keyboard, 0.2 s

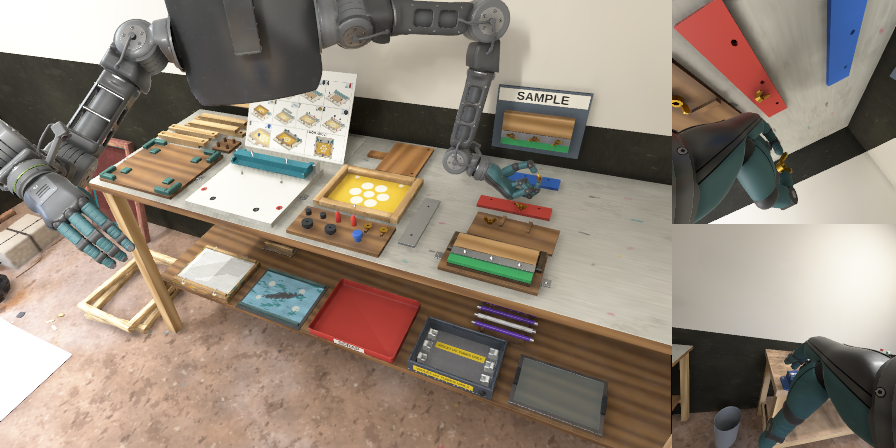R -372 440 560, 52 86 -3, 52 -34 -78, 96, tips 15 -12 123, 21 106 124, 4 106 125, -13 107 122. L 473 742 1076, 88 -35 -32, -28 -93 23, 17, tips 16 -25 107, 17 -67 108, 6 -45 63, -10 -43 56. Base. Camera 869, -6 62 78, 100 9 0

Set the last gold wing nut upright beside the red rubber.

L> d1 f5 w13 i12 q6 l3 x15
